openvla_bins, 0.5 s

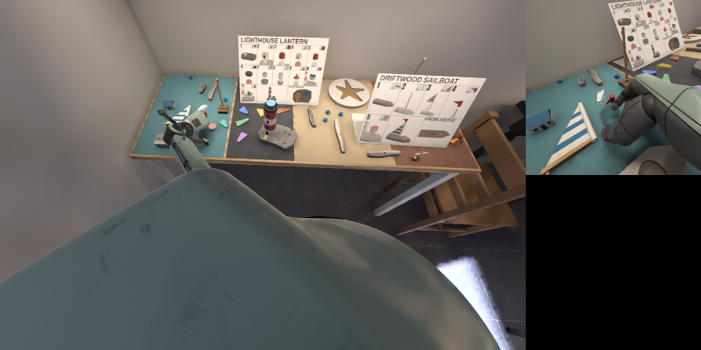R -343 -268 979, -43 -15 89, 78 -56 29, 28, tips 19 23 148, 19 87 150, 8 53 89, -13 49 79. Base. Head 53 63. Camera 788, 0 -46 -89

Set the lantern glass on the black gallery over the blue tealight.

134 123 114 128 128 128 24 129 134 127 130 123 127 128 128 123 128 128 123 128 128 128 128 128
